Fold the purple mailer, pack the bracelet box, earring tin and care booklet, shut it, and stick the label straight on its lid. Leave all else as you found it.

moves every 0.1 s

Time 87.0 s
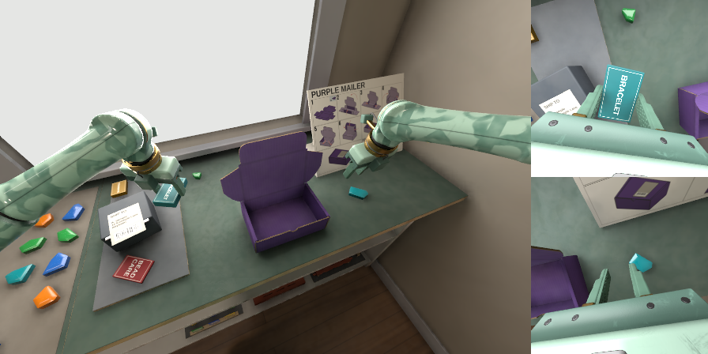C546 R568608357492597525594500533034e614539286 L437606338501598518599501489056e388571279 E500546

L552496457499490499500
L552495459499490499500
L555495465499490499500
L559496474500490499500e538493532
L562497490500491499500e550495534
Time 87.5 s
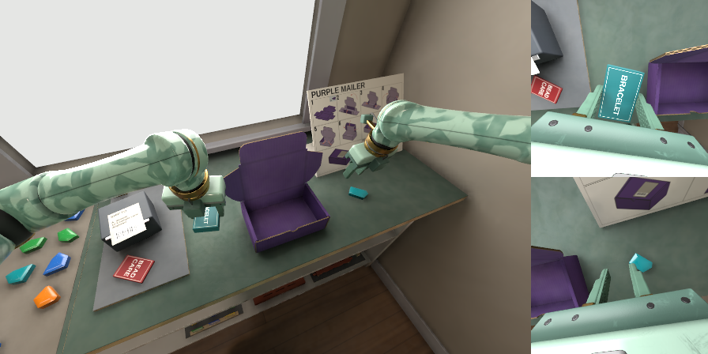C546 R568608357492597525594500533034e614539286 L470604318498598518599501510056e399567291 E500546

L564498504499492499500e557494533
L563498514499492499500e561494527
L561498521500492499500e562496520
L561499524501493499500e563497513
L560500524501493499500e564498507
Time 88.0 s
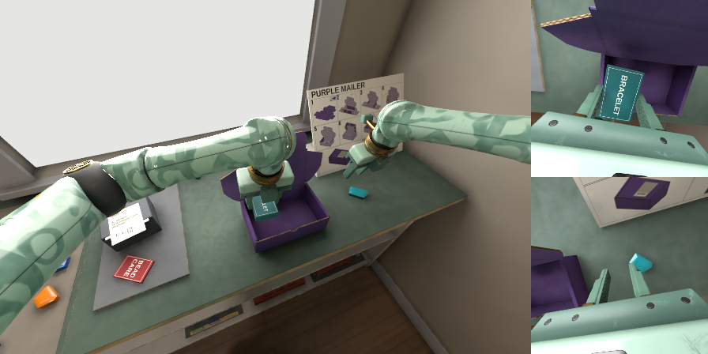C546 R568608357492597525594500533034e614539286 L503604328495599516597501525056e433563304 E500546

L561499524501493499500e566497501
L557503522501493499500e564498495
L539524515501495499500e545512489
L518546507
L505552502
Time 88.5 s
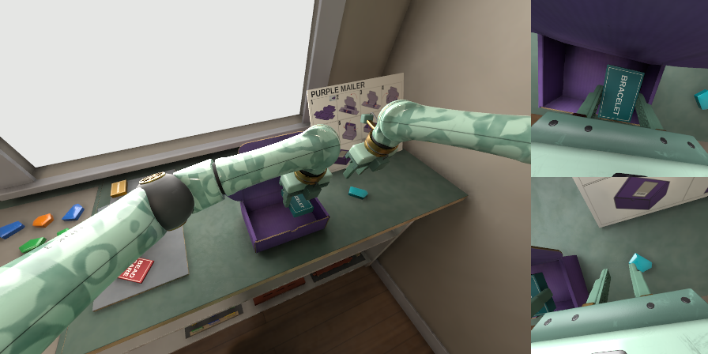C546 R568608357491597525594500533034e613539286 L523614336493599515594501534056e460567300 E500546

L501547500
L500538500
L500529500
L499515500
L499505499
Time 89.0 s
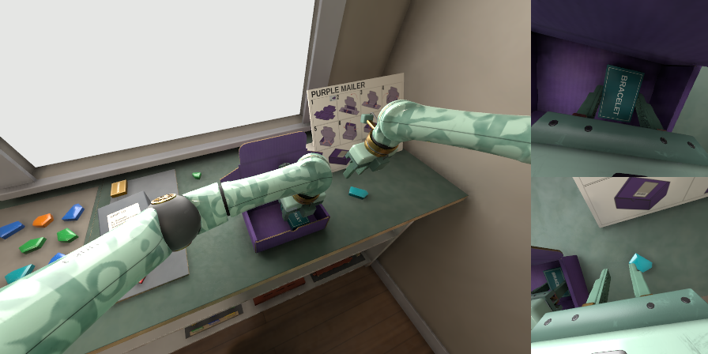C546 R568608357491597525594500533034e614539286 L524632336494599516594500533056e462576296 E500546

hold
hold
L500501500
L500502500
hold
L500502499500500500511
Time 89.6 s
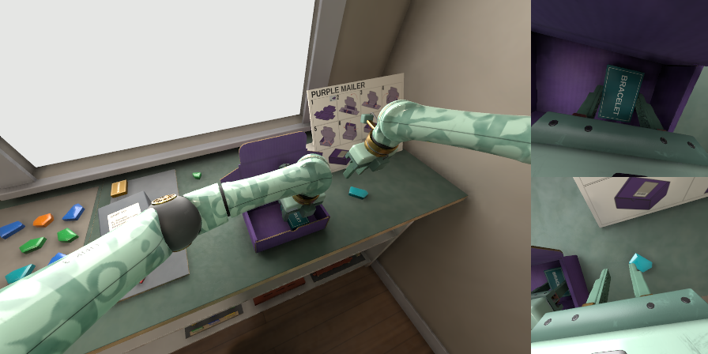C546 R568608357491596525594500533034e614539286 L524633336494599516594500533057e462576296 E500546

hold
hold
L500499500
L500496500
L500484500
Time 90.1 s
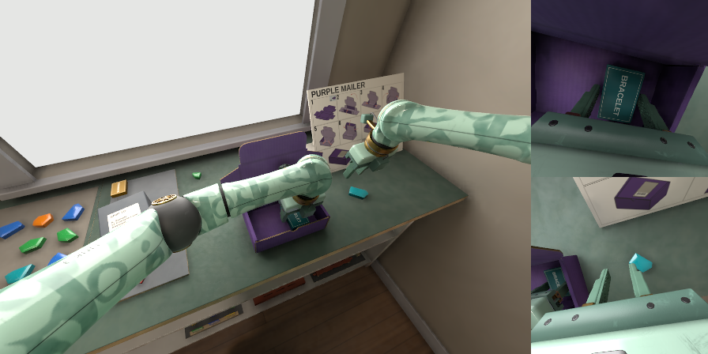C546 R568608357491597525594500533034e614539286 L524633336494599516594500533068e462576296 E500546

L498469499
L488458495501499500500
L475456490
L457469483501499501500
L443484478501499501500
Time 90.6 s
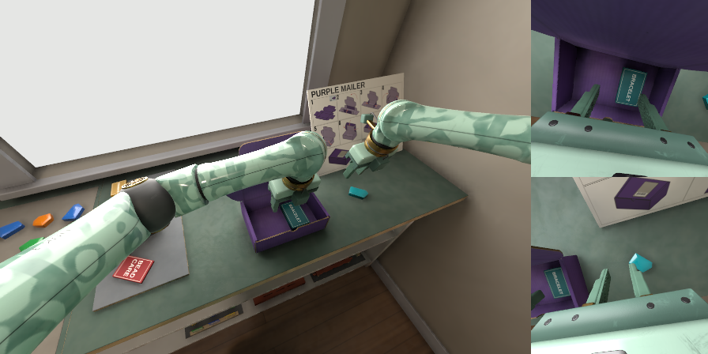C546 R568608357491596525594500534034e614539286 L516615333495598518594499534068e448570301 E500546

L437493475501499501500
L436495474501499501503
L435495474501499502500
L435496476e438494481
L434496484500499502500e439497474
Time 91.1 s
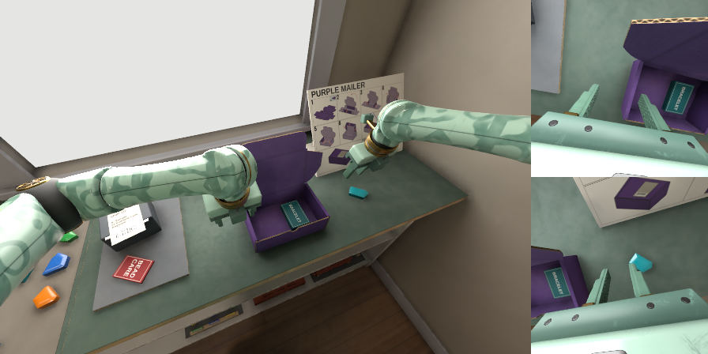C546 R568608357491596525594500534034e614539286 L479611319493597522594499535071e412567297 E500546

L433497495501499502500e442497468
L433498509501499502500e448498465
L435498520501498502500
L437499527502498502500
L438499531502499501503
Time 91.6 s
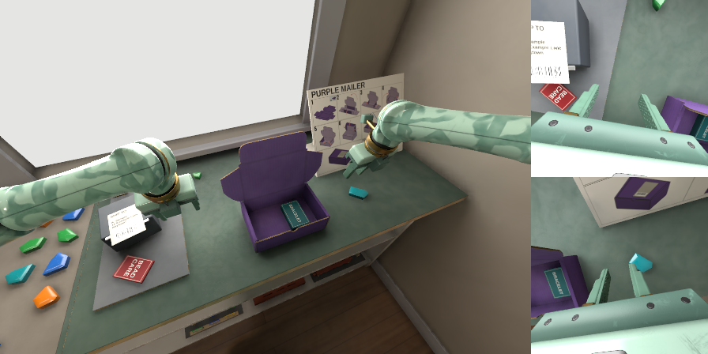C546 R568608357491597525594500533034e614539286 L447609324491597524593500537071e386566279 E500546

L440499532502499501500
L439498533502499502500
L440498533502499502500
L440499533502499501500
L440499533503499501500
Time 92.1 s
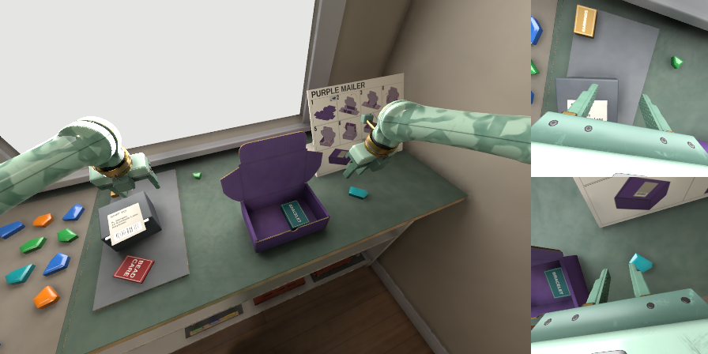C546 R568608357491596525594500533034e614539286 L411609344489596527592500538074e377563270 E500546

L440498532503499501500
L440498532503499502500
L443500532
L454507526502499501500
L466515519
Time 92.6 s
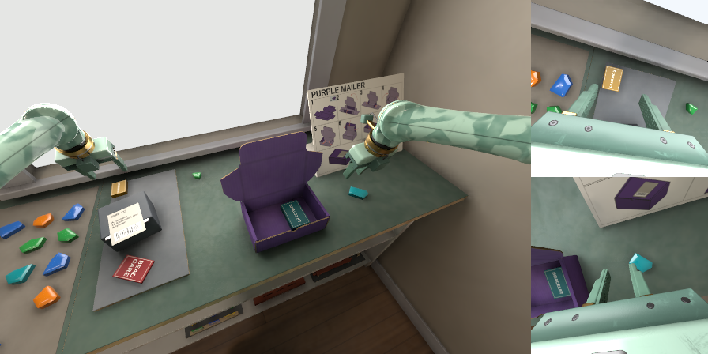C546 R568608357492596525594500533034e614539286 L381609361487594530592500540074e379563273 E500546

L482521510
L495523504501499501500
L501516501
hold
hold
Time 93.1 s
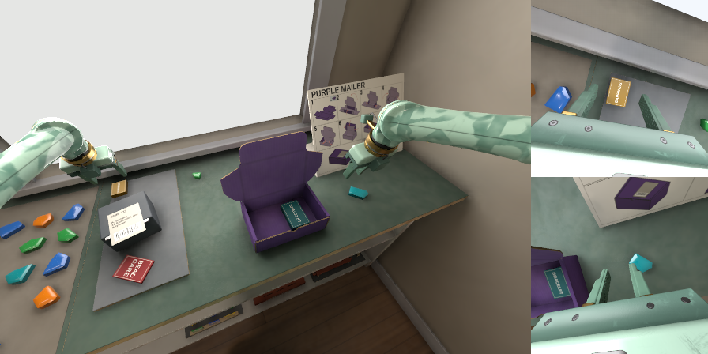C546 R568608357492597525594500533034e614539286 L376618364486594531591500540074e382566275 E500546

hold
hold
hold
L501514498500501500500
L502527497
L502530498500501500500
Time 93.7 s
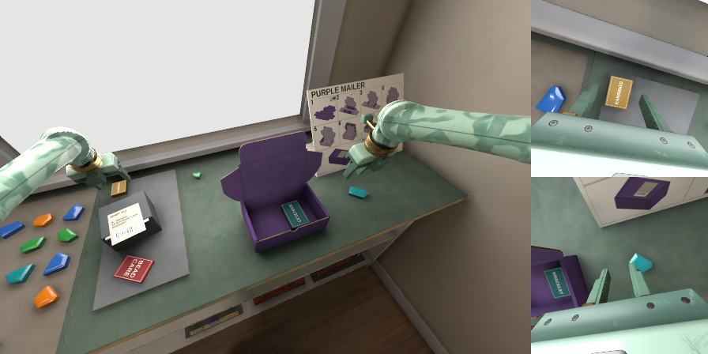C546 R568608357492597525594500533034e614539286 L377625364486594531592500540074e382568274 E500546

L502526498500501500481
L501514498
L500504499
hold
L501499500501500500486
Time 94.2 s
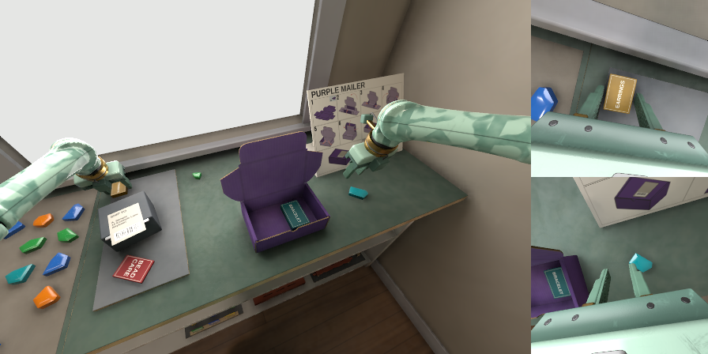C546 R568608357492597525594500533034e614539286 L377631363487594531592500539044e384571274 E500546

hold
hold
hold
L500499499500500500495
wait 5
L500499500
hold
hold
L500484500
L501468499
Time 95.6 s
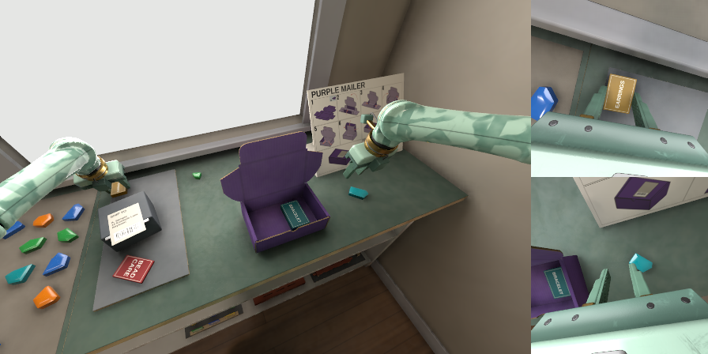C546 R568608357492597525594500533034e614539286 L377628363487594532592500539044e383570274 E500546

L510460494
L522460488
L537469479
L550482471499501500500
L556489468
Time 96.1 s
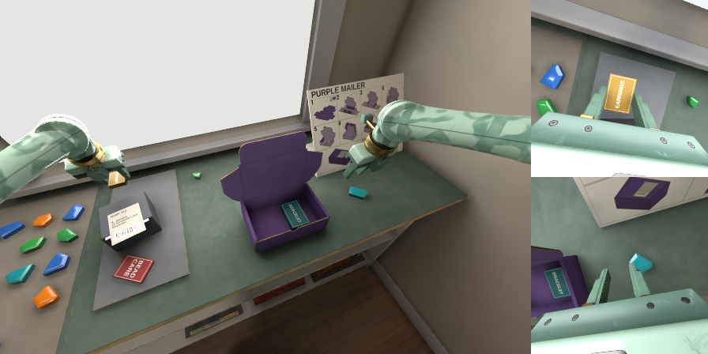C546 R568608357491597525594500533034e614539286 L392611355486594532592500538044e377565269 E500546

L558490468499501499500
L559490467
L558490467500501499500
L558490468
L558490468499501499500
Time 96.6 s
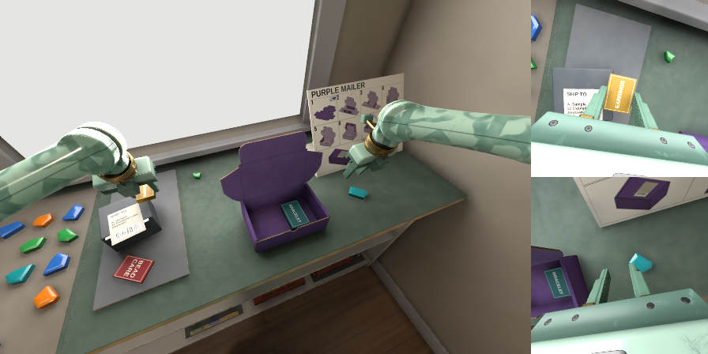C546 R568608357492597525594500533034e614539286 L423606337487594533593500537044e378564270 E500546

L559489468
L558489468
L559490468499501500500
L560491471
L563495479500501499500
